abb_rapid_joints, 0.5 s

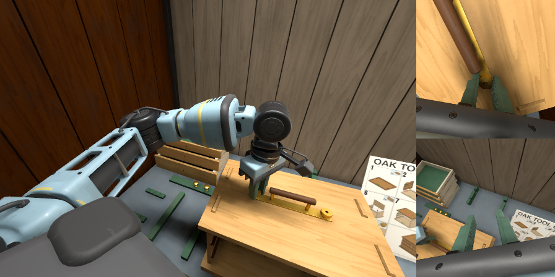R joints 118 12 -48 45 78 -89 -15, 661 -103 534, 46 51 -72, 75 -67 0, 34. L joints 104 34 -79 105 93 -100 -38, 441 132 249, -1 -1 -100, -94 33 0, 22. Torso joints 491. Base. Head 37 31. Camera 119 54 599, 68 52 -51, 60 -80 0
T_ROB_R: MoveAbsJ [117.6,12.3,-47.5,45.3,78.0,-88.9,-14.6], vmax, fine, tool0;
T_ROB_R: g_MoveTo 34.3;
T_ROB_L: MoveAbsJ [103.6,33.6,-78.7,105.1,93.3,-100.2,-37.5], vmax, fine, tool0;
T_ROB_L: g_MoveTo 21.5;
Set_torso [491.4];
Set_base [0.0,0.0,0.0];
Set_head [37.1,31.0];

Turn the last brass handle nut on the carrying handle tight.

T_ROB_R: MoveAbsJ [117.6,12.3,-47.5,45.2,77.9,-88.9,-14.7], vmax, fine, tool0;
T_ROB_L: MoveAbsJ [102.2,33.3,-76.8,105.1,92.3,-101.6,-82.3], vmax, fine, tool0;
T_ROB_L: g_MoveTo 0.0;
Set_base [-0.1,-0.2,0.0];
Set_head [36.9,30.9];
